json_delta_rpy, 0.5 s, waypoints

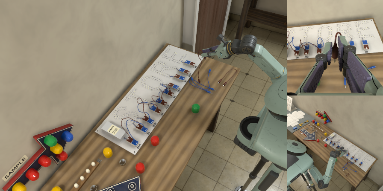R 600 -297 1132, 81 -1 -59, -7 -99 -8, 11. Base. Camera 250 716 2102, 39 -49 -78, -84 -54 -8

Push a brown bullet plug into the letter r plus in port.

{"arm": {"position": {"x": -5.8, "y": 2.9, "z": 29.7}, "rotation": {"roll": -5.0, "pitch": -4.0, "yaw": 3.6}, "grip": 0.08}}
